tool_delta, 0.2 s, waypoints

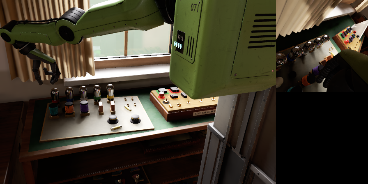R -366 383 897, 3 98 -22, 85 9 52, 30, tips 15 25 124, 24 69 125, 6 69 126, -10 40 66. Base. Camera 569, 1 43 91, 100 -3 0

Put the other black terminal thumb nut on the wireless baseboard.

R501501506t500500500i500499500m500500500r500500500 B500500500
